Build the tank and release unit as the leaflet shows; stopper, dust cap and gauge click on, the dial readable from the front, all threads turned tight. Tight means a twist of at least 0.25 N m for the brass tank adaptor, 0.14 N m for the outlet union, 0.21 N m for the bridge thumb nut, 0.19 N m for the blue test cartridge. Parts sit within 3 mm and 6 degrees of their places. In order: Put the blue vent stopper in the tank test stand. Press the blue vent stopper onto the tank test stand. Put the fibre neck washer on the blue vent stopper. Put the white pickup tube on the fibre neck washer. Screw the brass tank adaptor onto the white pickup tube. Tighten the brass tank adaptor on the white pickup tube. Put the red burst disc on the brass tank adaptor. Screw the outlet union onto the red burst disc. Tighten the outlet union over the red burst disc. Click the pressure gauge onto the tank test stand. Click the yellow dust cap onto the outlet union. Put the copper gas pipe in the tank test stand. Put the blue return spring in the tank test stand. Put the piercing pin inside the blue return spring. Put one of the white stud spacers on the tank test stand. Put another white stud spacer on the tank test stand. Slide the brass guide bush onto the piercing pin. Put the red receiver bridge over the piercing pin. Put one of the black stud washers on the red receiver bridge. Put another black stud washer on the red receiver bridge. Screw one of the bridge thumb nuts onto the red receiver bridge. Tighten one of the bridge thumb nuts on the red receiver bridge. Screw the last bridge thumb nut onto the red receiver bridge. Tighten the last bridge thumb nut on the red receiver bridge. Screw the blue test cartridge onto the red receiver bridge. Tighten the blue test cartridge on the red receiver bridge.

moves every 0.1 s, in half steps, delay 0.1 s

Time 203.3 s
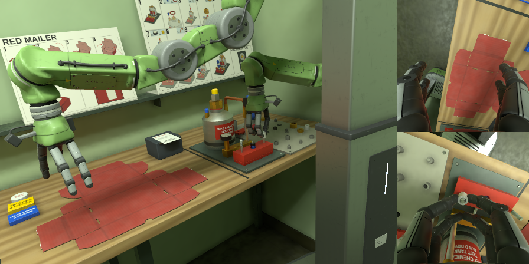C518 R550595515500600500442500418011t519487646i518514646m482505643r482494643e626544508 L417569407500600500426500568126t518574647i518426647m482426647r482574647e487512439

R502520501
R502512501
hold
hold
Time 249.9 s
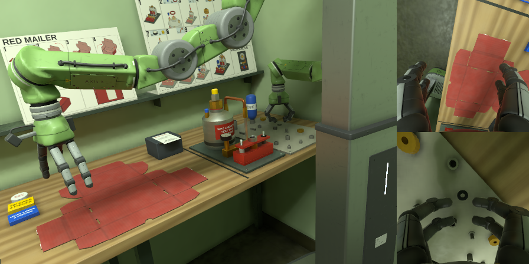C518 R588609587500600500598500482031t519476631i518523630m482523630r482477630e627539521 L417569407500600500426500568126t518574647i518426647m482426647r482574647e487512439

R502508501499500502500
R502516501
R502524499
R502526499
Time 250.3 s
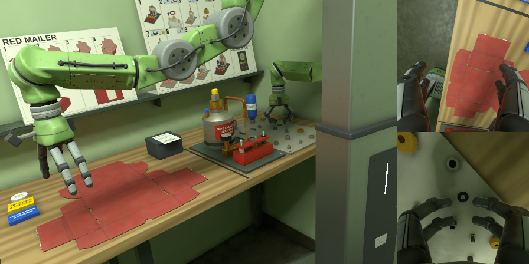C518 R588612588500600500598500483031t519476631i518523630m482523630r482477630e627540522 L417569407500600500426500568126t518574647i518426647m482426647r482574647e487512439

R502522499
R502512501
R502504501
hold
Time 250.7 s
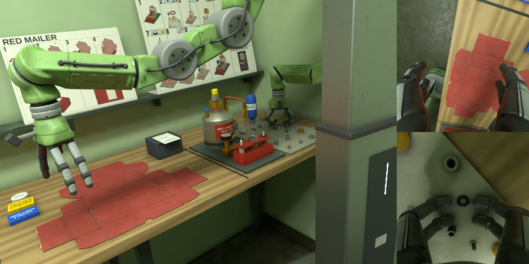C518 R588615588500600500598500482031t519477630i518523630m482523630r482477630e627540522 L417569407500600500426500568126t518574647i518426647m482426647r482574647e487512439

hold
Rt500505500i500495500m500495500r500505500
hold
hold
Rt500502500i500496500m500496500r500505500
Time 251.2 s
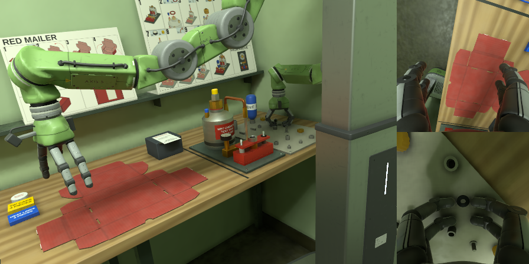C518 R588615588500600500598500482022t519481630i518519630m482519630r482481630e627540522 L417569407500600500426500568126t518574647i518426647m482426647r482574647e487512439

Rt500502500i500496500m500496500
Rt500503500i500496500m500496500r500505500
R502502499t500503501i500496501m500496501r500504501
Rt500500501i500499501m500496501r500504501
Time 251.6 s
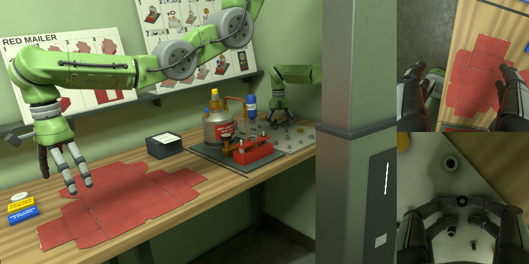C518 R588615588500600500598500482016t519483630i518515630m482515630r482487630e627540522 L417569407500600500426500568126t518574647i518426647m482426647r482574647e487512439

Rt500498500i500501500m500495500r500505500
Rm500495500r500505500
Ri500501500m500495500r500505500
Rm500495500r500505500
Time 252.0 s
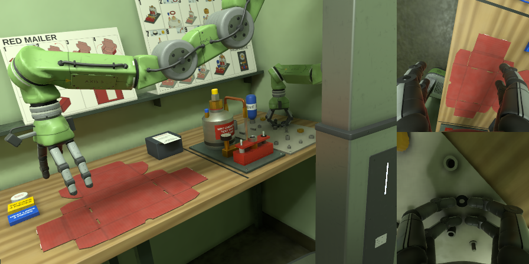C518 R588615588500600500598500482018t519482630i518516630m482509630r482492630e627540522 L417569407500600500426500568126t518574647i518426647m482426647r482574647e487512439

Rm500495500
Rt500504500i500497499m500498499r500502499
Rt500506499i500494498m500496497r500505497
Rm500496497
R502492494
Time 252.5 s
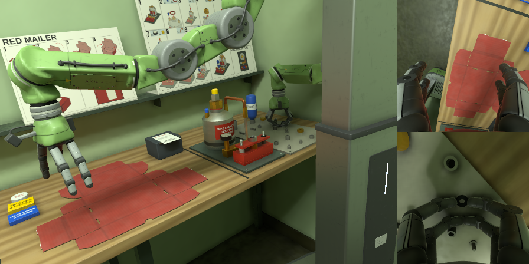C518 R588615588500600500598500482016t519484630i518515630m482507630r482494630e627540522 L417569407500600500426500568126t518574647i518426647m482426647r482574647e487512439

R500472487i500494498
R493456469i500493497
R483454439t500504498
R473458407
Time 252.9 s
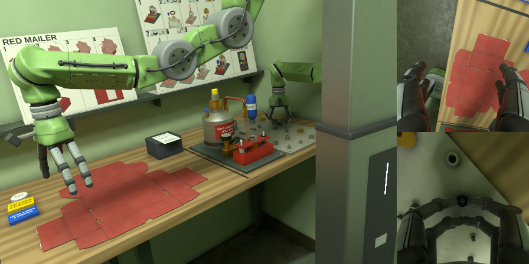C518 R586609583500600500598500482015t519484631i518515631m482507630r482494630e629540517 L417569407500600500426500568126t518574647i518426647m482426647r482574647e487512439

R466460388500502500500
R465464379
R463468377
R461468378
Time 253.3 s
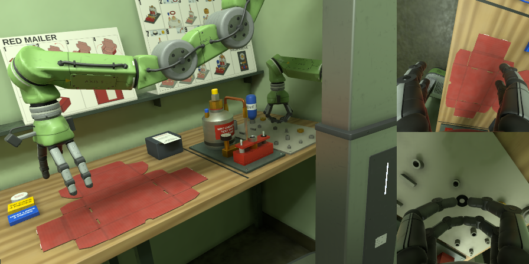C518 R580601561500600501598500482015t519484631i518515631m482507630r482494630e637539506 L417569407500600500426500568126t518574647i518426647m482426647r482574647e487512439

R456468379498502501500
R451470382
R445470384
R437470388
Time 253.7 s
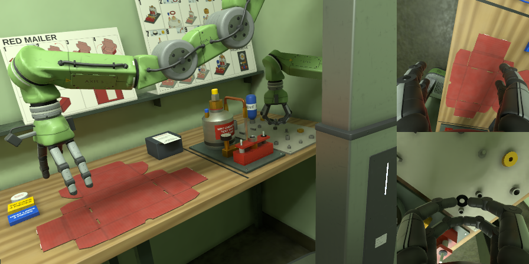C518 R570595536500600502598501481015t519484631i518515631m482507630r482494630e641538505 L417569407500600500426500568126t518574647i518426647m482426647r482574647e487512439

R427472393
R420474397
R415476400
R409480405
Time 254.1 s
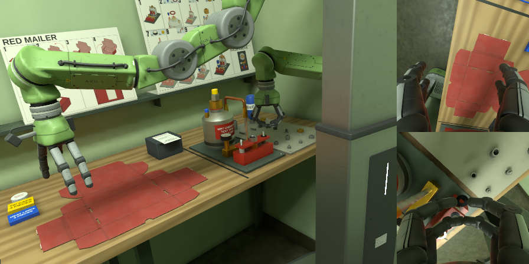C518 R555589515500600502598500481015t519484631i518515631m482507630r482494630e629538507 L417569407500600500426500568126t518574647i518426647m482426647r482574647e487512439

R404484409498498501500
R407490419
R418496432498498501500
R441508453498498501500
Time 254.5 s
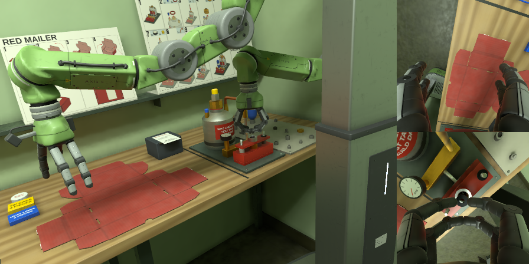C518 R537587497500600501598500482015t519484631i518515631m482507630r482494630e611536504 L417569407500600500426500568126t518574647i518426647m482426647r482574647e487512439

R466518473
R487520488
hold
hold
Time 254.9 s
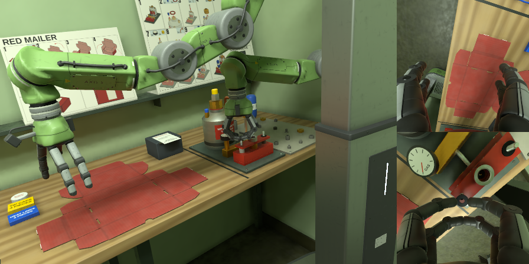C518 R530590492500600501598500482015t519484631i518515631m482507630r482494630e606535502 L417569407500600500426500568126t518574647i518426647m482426647r482574647e488512439

R502500501
hold
hold
R502500501
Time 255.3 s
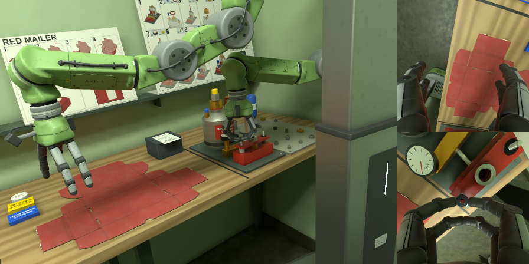C518 R530590492500600500598500482015t519484631i518515631m482507630r482494630e606535502 L417569407500600500426500568126t518574647i518426647m482426647r482574647e487512439

R504504501
R504508501
R504510501
R502510501
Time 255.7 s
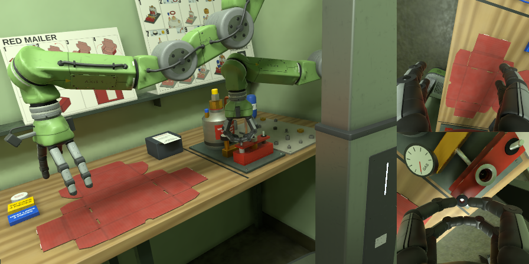C518 R530592492500600500598500482015t519484631i518515631m482507630r482494630e607536503 L417569407500600500426500568126t518574647i518426647m482426647r482574647e487512439

R500510500
R500510500
R502512499
R504512499
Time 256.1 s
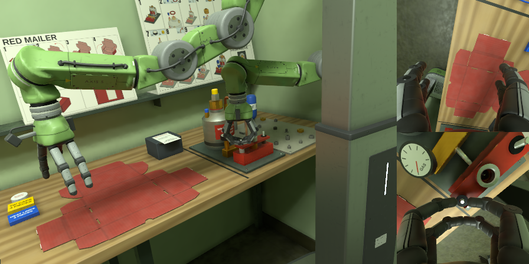C518 R530594492500600500598500482015t519484631i518515631m482507630r482494630e607536503 L417569407500600500426500568126t518574647i518426647m482426647r482574647e487512439

R502510501
R502510501
R502508501
hold
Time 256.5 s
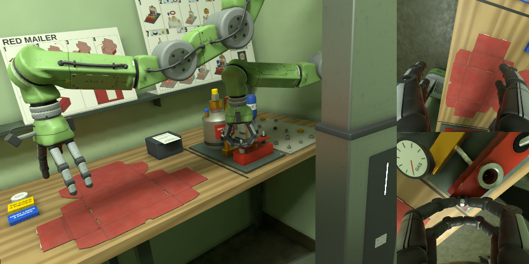C518 R530596492500600500598500482015t519484631i518515631m482507630r482494630e607537503 L417569407500600500426500568126t518574647i518426647m482426647r482574647e487512439

R502500501
hold
hold
Rt500503499i500497499m500498499r500502499
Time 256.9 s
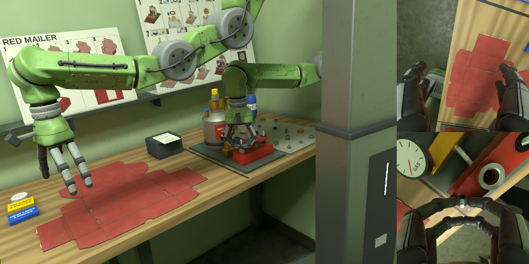C518 R530597492500600500598500482015t519484631i518515631m482507630r482494630e607537503 L417569407500600500426500568126t518574647i518426647m482426647r482574647e487512439

Rt500501500i500499500m500499500r500501500
R502500499500498500500t500499500i500501500m500501500r500499500
Rt500498500i500502500m500502500r500498500
R502500501500498500500t500497500i500503500m500502500r500498500
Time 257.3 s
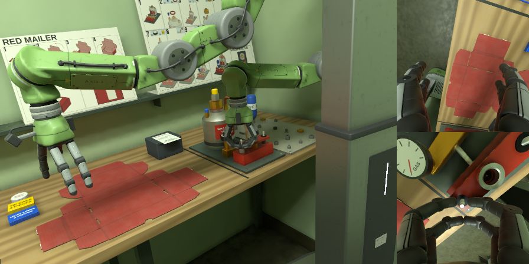C518 R530597492500600500599500483017t519483631i518516631m482508630r482493630e607537503 L417569407500600500426500568126t518574647i518426647m482426647r482574647e487512439

Rt500496500i500504500m500503500r500497500
R502498501500498500500t500490501i500508500m500512500r500487500
R502496501t500490500i500508500m500513500r500486500
R504484501i500505499
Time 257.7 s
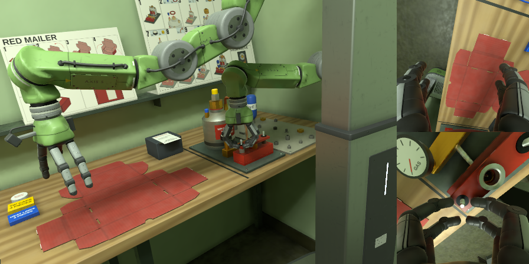C518 R530597492500600500599500484033t519474631i518523631m482518630r482483630e607537503 L417569407500600500426500568126t518574647i518426647m482426647r482574647e487512439

R506470502t500501499i500500499
R509458505500502500500t500505500i500498500
R510452507
R511460505500502500500
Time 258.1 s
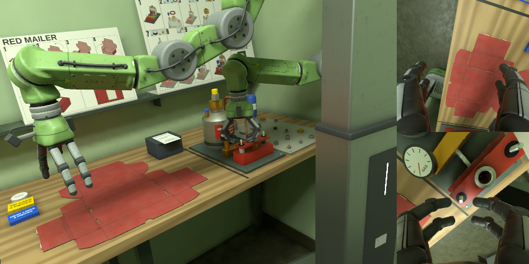C518 R531589493500600500599501483031t519476631i518523631m482522630r482478631e608536503 L417569407500600500426500568126t518574647i518426647m482426647r482574647e487512439

R508474502498502499500
R506488502
hold
hold
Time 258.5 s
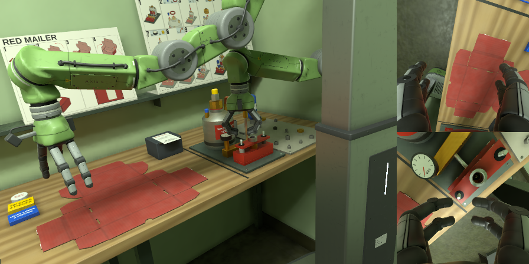C518 R532586494500600500598500483030t519477631i518523631m482522630r482478631e608535503 L417569407500600500426500568126t518574647i518426647m482426647r482574647e487512439

hold
Rt500498502i500502502m500502502r500498502
Rt500488510i500512511m500513511r500487511
Rt500471516i500531517m500532517r500468517
Rt499460513i500538513m500539513r500461513
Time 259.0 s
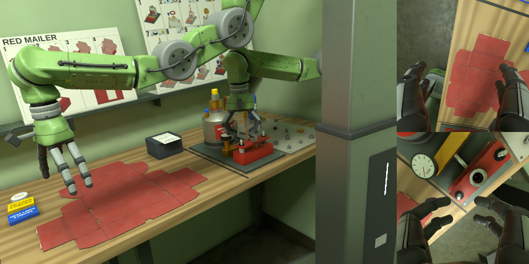C518 R532586494500600500598500483059t519463642i518537643m482537642r482463643e608535503 L417569407500600500426500568126t518574647i518426647m482426647r482574647e487512439

Rt499464505i500532505m500533505r500468505
Rt500478499i500522499m500522499r500478499
Rt500491498
hold
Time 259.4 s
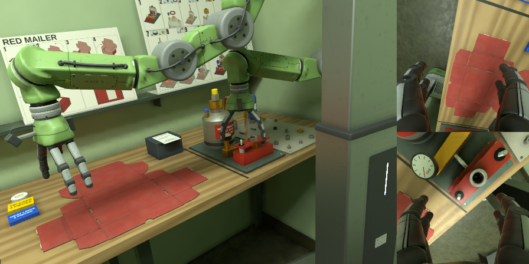C518 R532586494500600500598500483126t518426647i518573647m482573647r482427647e608535503 L417569407500600500426500568126t518574647i518426647m482426647r482574647e487512439

hold
R516492509502510501500t500509500i500494500m500494500r500506500
R532486520500522500500t500513500i500489500m500488500r500512500
R551490532500534500500t500511500i500489500m500488500r500512500
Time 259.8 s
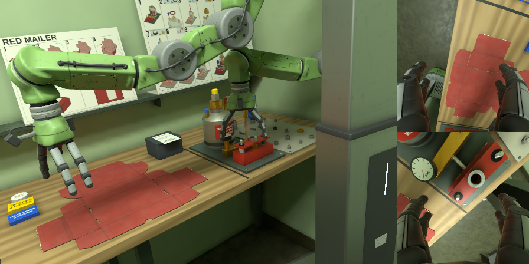C518 R535584495500600500597500476117t518435647i518567647m482567647r482433647e611535504 L417569407500600500426500568126t518574647i518426647m482426647r482574647e487512439

R564498544500542500500t500507499i500490499m500489499r500511499
R576506554500550500500t500505500i500489500m500489500r500511500
R580512561501554498500t500505500i500489500m500488500r500512500
R578516567501554498500t500506500i500488500m500488500r500512500
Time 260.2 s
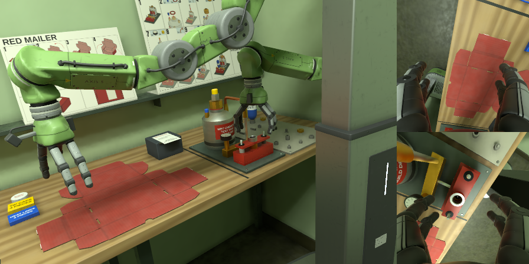C518 R549585506499600500583501445095t518443647i518554647m482552647r482447647e625538506 L417569407500600500426500568126t518574647i518426647m482426647r482574647e487512439

R575518572501552498500t500507500i500489500m500488500r500512500
R572522573501552498500t500508500i500489500m500488500r500512500
R570524575501550498500t500508500i500488500m500488500r500512500
R569524579501548498500t500509500i500488500m500488500r500512500
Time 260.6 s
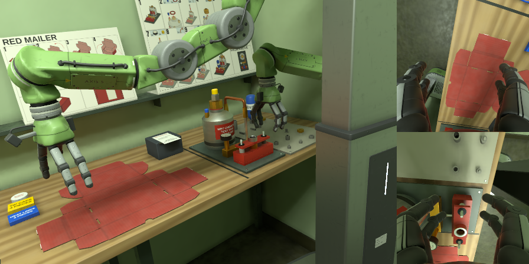C518 R563589521499600499558500419071t518453647i518540647m482538647r482462647e638540506 L417569407500600500426500568126t518574647i518426647m482426647r482574647e487512439

R568524580502546499500t500509500i500488500m500489500r500512500
R567522578502546499500t500510500i500495500m500495500r500505500
R567522578502548499500t500512500i500494500m500495500r500505500
R569522579502550499500t500512500
